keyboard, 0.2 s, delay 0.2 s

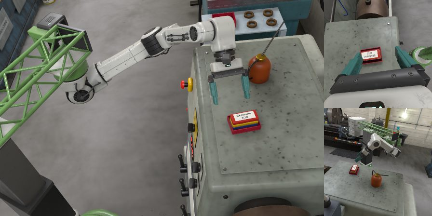R 135 815 726, 10 77 -64, -99 0 -15, 94. Camera 943, -9 75 65, 99 11 0

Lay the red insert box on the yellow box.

esc
